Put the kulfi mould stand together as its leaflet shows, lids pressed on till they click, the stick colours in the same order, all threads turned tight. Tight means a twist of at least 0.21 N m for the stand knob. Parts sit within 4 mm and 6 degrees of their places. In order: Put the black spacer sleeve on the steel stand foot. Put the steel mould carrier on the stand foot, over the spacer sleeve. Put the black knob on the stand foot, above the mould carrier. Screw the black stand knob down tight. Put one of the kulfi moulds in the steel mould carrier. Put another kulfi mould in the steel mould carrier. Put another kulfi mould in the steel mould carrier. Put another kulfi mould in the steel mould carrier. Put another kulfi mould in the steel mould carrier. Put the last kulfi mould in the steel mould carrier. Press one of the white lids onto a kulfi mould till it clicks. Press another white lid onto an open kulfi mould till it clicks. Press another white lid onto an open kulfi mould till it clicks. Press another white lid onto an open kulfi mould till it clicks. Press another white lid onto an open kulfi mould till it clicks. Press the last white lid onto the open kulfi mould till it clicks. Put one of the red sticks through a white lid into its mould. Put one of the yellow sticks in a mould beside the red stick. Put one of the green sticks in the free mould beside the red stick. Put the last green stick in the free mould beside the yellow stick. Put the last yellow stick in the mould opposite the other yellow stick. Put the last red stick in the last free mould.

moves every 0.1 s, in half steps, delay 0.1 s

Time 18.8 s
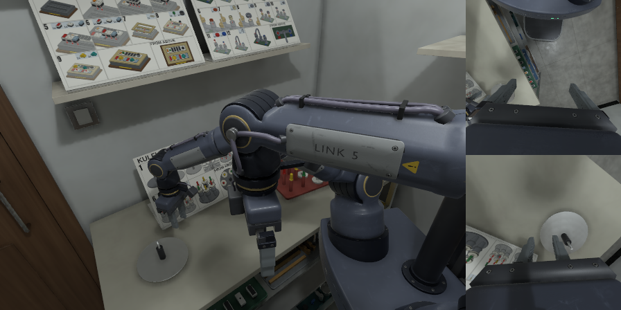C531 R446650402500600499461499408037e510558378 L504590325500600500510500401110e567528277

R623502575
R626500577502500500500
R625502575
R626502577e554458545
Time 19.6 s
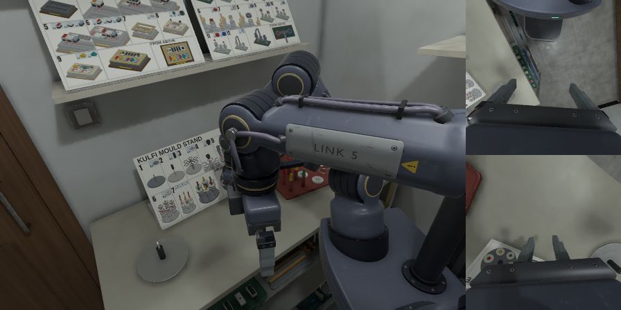C531 R496651432500600499461499408037e534536395 L504590325500600500510500401110e567528277

R625502575
R626500577
R625500575
R625502575
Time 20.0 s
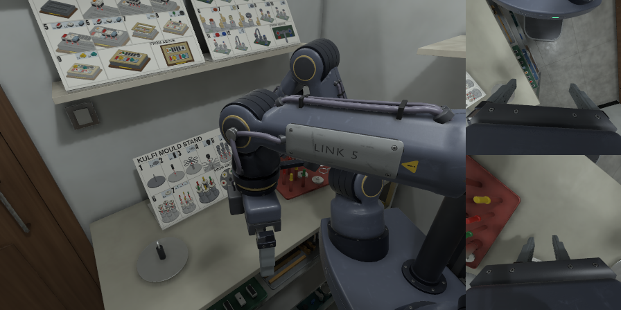C531 R521652448500600499461499408037e548532407 L504590325500600500510500401110e567528277

R621502574
R623500575
R621500574
R621500574
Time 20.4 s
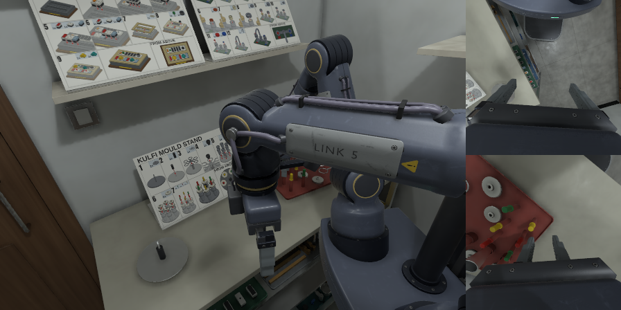C531 R546652463500600499461499408037e559531417 L504590325500600500510500401110e567528278

R623502575
R623502573
R628502576e475542568
R626504577e482550578
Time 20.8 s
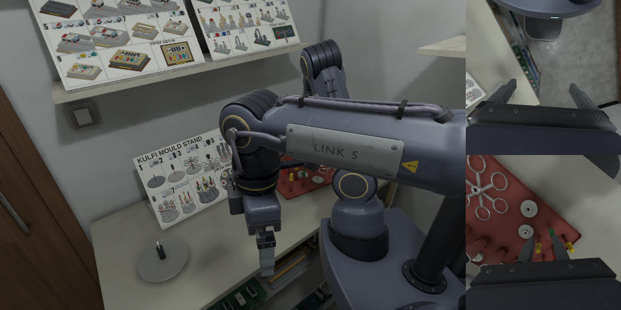C531 R570653479500600499461499408037e557535426 L504590325500600500510500401110e567528278

R621508574e496558583
R624516571e513566589
R622526571e527576592
R610544564e536582590
